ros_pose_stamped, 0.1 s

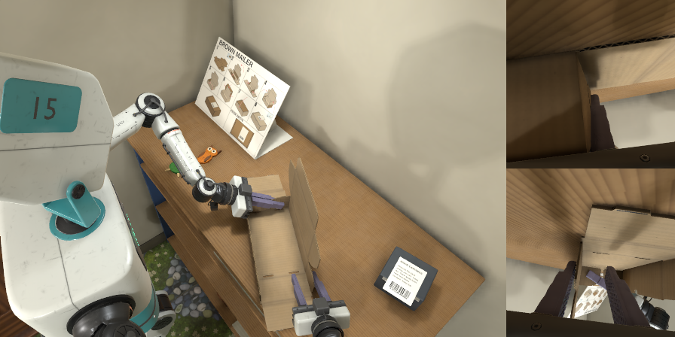R 504 -198 43, 30 85 -43, -94 35 2, 45. L 582 57 32, 83 -31 -45, 35 94 0, 2. Base. Camera 180 -496 979, 32 58 -75, 87 -49 0
right_pose: {position: {x: 0.5044, y: -0.1977, z: 0.0431}, orientation: {x: -0.479, y: 0.698, z: 0.311, w: 0.431}}
right_gripper: {position: 0.0446}
left_pose: {position: {x: 0.5817, y: 0.0575, z: 0.0317}, orientation: {x: 0.151, y: 0.839, z: -0.094, w: 0.514}}
left_gripper: {position: 0.0024}
base: {forward: 0.0000, left: 0.0000, turn_left: 0.000}

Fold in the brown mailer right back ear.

right_pose: {position: {x: 0.4936, y: -0.1985, z: 0.0445}, orientation: {x: -0.436, y: 0.737, z: 0.302, w: 0.420}}
left_pose: {position: {x: 0.5817, y: 0.0572, z: 0.0306}, orientation: {x: 0.150, y: 0.840, z: -0.095, w: 0.513}}
left_gripper: {position: 0.0000}
